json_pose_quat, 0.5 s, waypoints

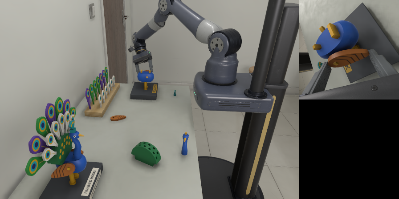R 443 -280 873, -24 60 -77, 88 -20 -43, 77. Base. Camera 297 1065 1392, 8 -88 -46, -100 -9 0
{"arm": {"position": [0.443, -0.280, 0.873], "rotation": [0.334, -0.771, -0.537, -0.078], "gripper": 0.077}, "base": [0.000, 0.000, 0.000]}

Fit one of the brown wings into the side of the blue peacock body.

{"arm": {"position": [0.443, -0.276, 0.871], "rotation": [0.334, -0.770, -0.539, -0.076], "gripper": 0.092}}
